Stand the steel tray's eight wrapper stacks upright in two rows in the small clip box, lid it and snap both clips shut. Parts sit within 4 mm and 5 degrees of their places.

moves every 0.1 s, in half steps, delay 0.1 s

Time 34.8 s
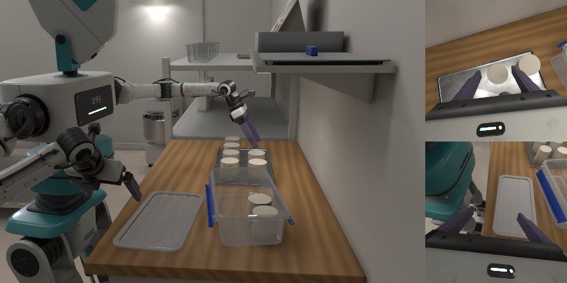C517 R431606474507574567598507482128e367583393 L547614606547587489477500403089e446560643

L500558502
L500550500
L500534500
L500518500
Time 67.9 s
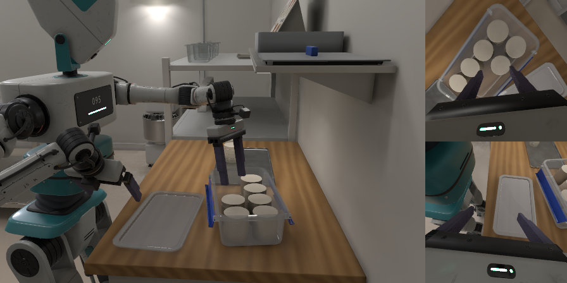C517 R431606474507574567598507482128e367583393 L515606506515598489439500421078e479555582

L508500611502486502500
L508506611502488502500
L508508613502486502500
L508506613500486500500
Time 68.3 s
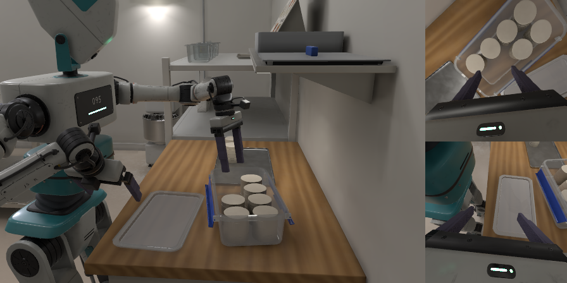C517 R431606474507574567598507482128e367583393 L517606530515598491448500415088e476557603

L508504611500486500500
L508506611502486502500
L508506611502486502500
L508506611502486500500
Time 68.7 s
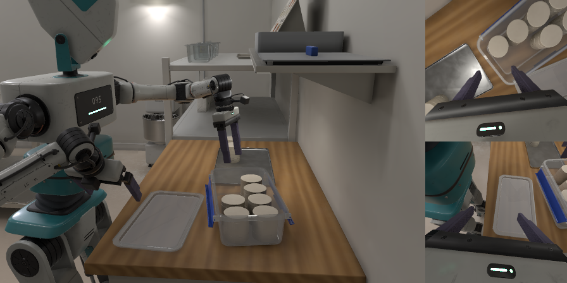C517 R431606474507574567598507482128e367583393 L518607555516598492458500409088e467558621

L508506611502486500500
L508504611500486502500
L508504611500486500500
L508506611500486500500
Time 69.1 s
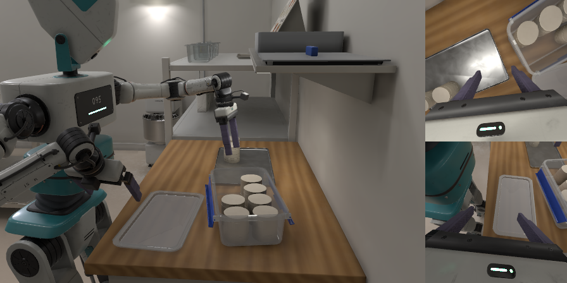C517 R431606474507574567598507482128e367583393 L519608580517598494467500405088e456557636

L509504609502488500500
L509504609502488500500
L508504611500486500500
L508504613500486500500
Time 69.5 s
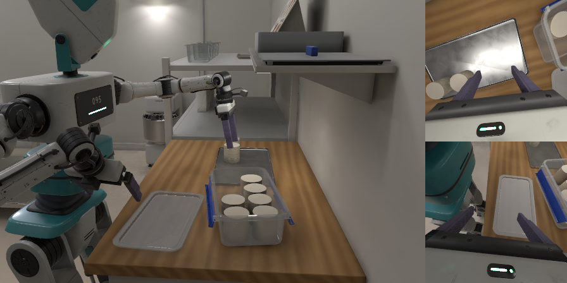C517 R431606474507574567598507482128e367583393 L521609604517598496477500403088e445556644

L508506611502486500500
L509506609502486500500
L509504603500486500500
L506502583500488500500
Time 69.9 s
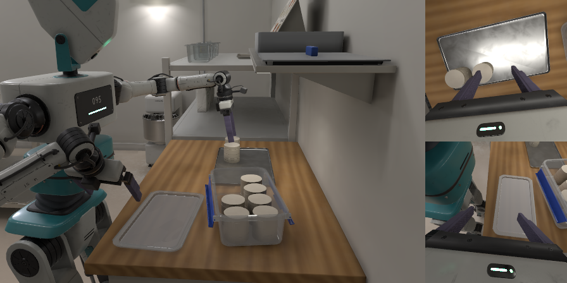C517 R431606474507574567598507482128e367583393 L522610628517599497487499401088e439555649

L504502558502492500500
L502502530
hold
hold
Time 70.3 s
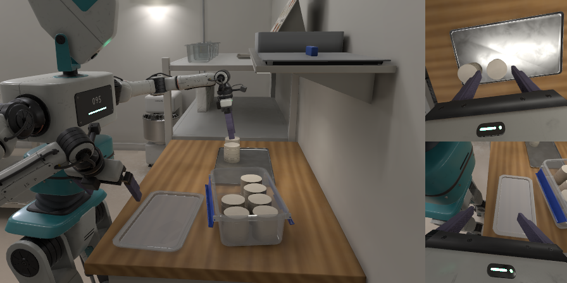C517 R431606474507574567598507482128e367583393 L522611636517599498491500400088e437554649

hold
hold
L500516500
L502536500
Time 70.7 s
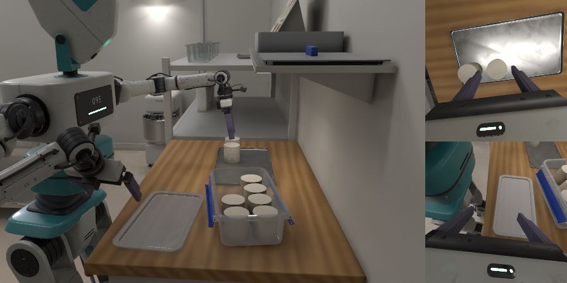C517 R431606474507574567598507482128e367583393 L522612636517599499491500400088e437555649

L500552500
L500558498
L500550498
L500534500
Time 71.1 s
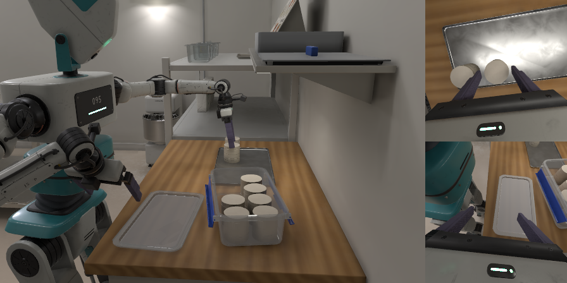C517 R431606474507574567598507482128e367583393 L522623636517599499491500400088e437557649

L500516500
L500506500
hold
L500500500500500500477
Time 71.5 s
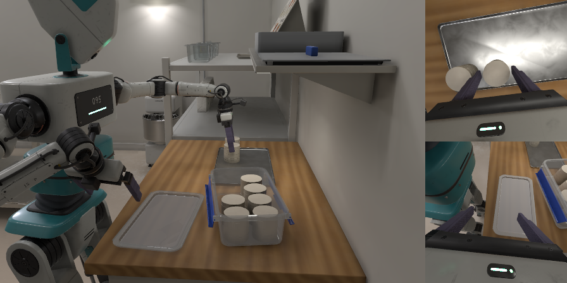C517 R431606474507574567598507482128e367583393 L522626636517599499491500400088e437557649

hold
hold
hold
hold
hold
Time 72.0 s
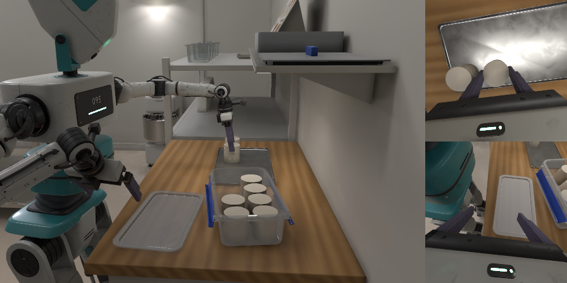C517 R431606474507574567598507482128e367583393 L522625636517599499491500400068e437557649

hold
L500500500500500500495
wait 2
L500480500500502500500
L500456500500506500500
L502424500500510498500
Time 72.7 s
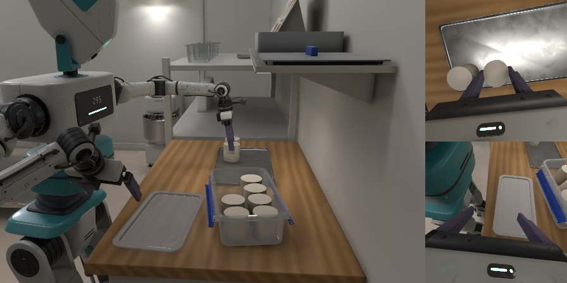C517 R431606474507574567598507482128e367583393 L522621636517599498489500401067e437556649

L498402498500512498500e506478500
L499396488500512500500e510478497
L498404474500514500500
L494430443500516502500
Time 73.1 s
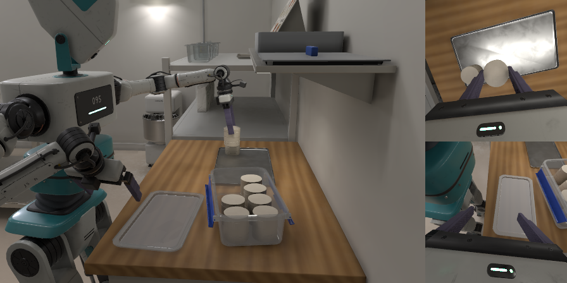C517 R431606474507574567598507482128e367583393 L522601633517598497479500402067e439552649

L492458415500516502500
L491482399500514500500
L491496397500512500500
L491502397498512500507
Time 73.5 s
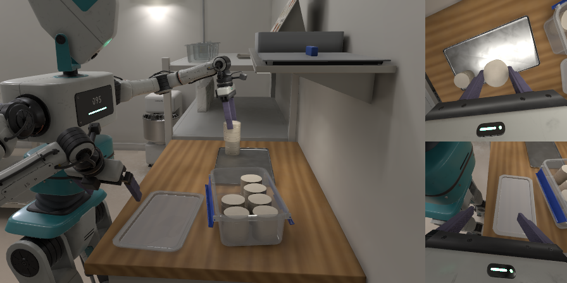C517 R431606474507574567598507482128e367583393 L521595613517599495469501405067e445552645

L491500397498512500500
L489500395500514500500
L489500395500514500500
L491500397498512500500
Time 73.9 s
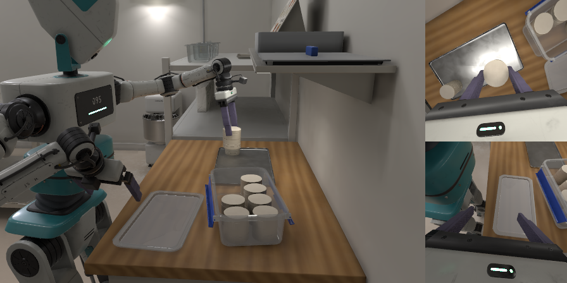C517 R431606474507574567598507482128e367583393 L519596590516599494459501409067e453554638

L491498397498512500500e541498459
L491498397500512500500e546496449
L491500397500512500500e546500443
L489500397498514500500e540502445
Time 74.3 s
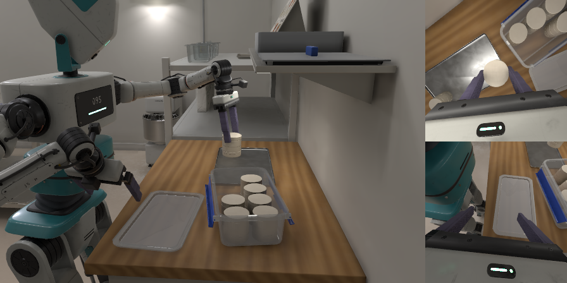C517 R431606474507574567598507482128e367583393 L518597567515599493451501413067e463554628

L489500397498514500500e540502437
L491500397498512500500e539498432
L491500397500512500500
L491498397500514500500
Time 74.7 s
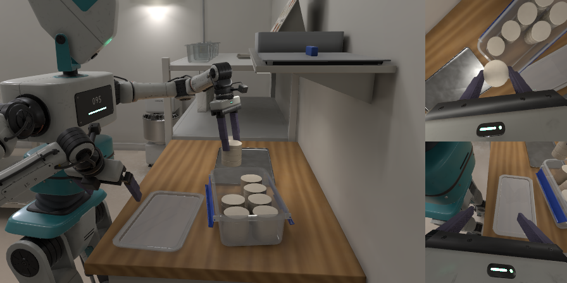C517 R431606474507574567598507482128e367583393 L516597544514599491443500418067e472554613

L489498397498512498500
L491500399498512498500
L490500405498512500500
L493500425500510500500
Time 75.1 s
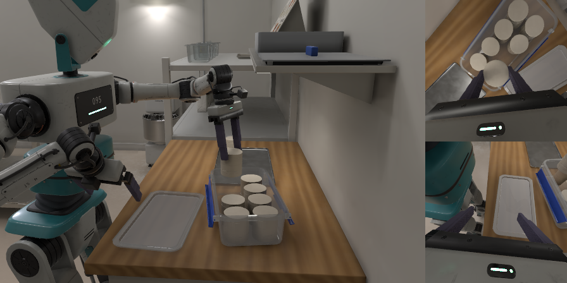C517 R431606474507574567598507482128e367583393 L515598522513599489435500424067e478553595

L495498450500506498500
L498496476
L498496494
hold
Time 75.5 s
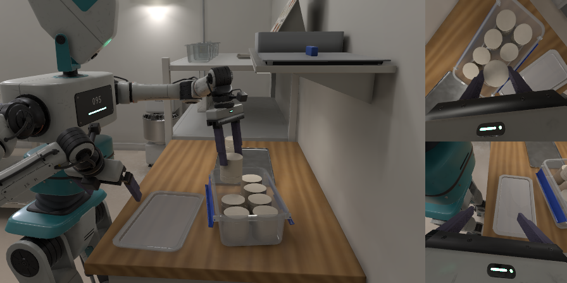C517 R431606474507574567598507482128e367583393 L514598515513599489433501425067e479552589

hold
hold
L498520500
L498548500
L500576500
